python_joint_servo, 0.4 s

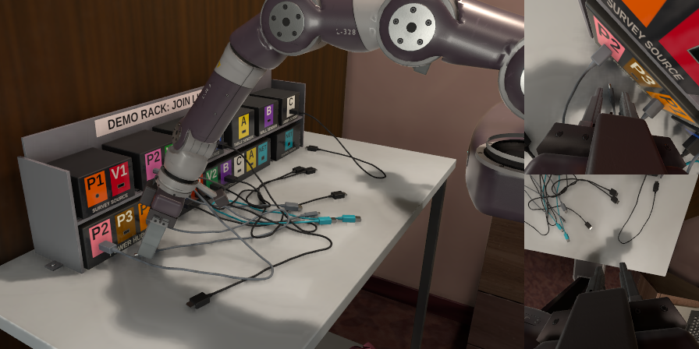R joints 32 -9 22 126 25 34 -73, 333 -299 293, 27 11 -96, 35 -94 -1, 29. L joints 3 73 5 66 -43 18 70, 637 272 24, 35 24 -91, 56 -83 0, 32. Torso joints 847. Base. Camera 42 852 490, 48 -79 -38, -85 -52 1
right.servo_j([0.567, -0.155, 0.387, 2.193, 0.441, 0.586, -1.272])
right.gripper.move(0.029)
left.servo_j([0.061, 1.283, 0.086, 1.157, -0.755, 0.321, 1.221])
left.gripper.move(0.032)
torso.move(0.847)
base.move(0.000, 0.000, 0.000)

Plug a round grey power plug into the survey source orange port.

right.servo_j([0.566, -0.154, 0.387, 2.192, 0.440, 0.585, -1.270])
left.servo_j([0.062, 1.306, 0.089, 1.134, -0.764, 0.317, 1.230])
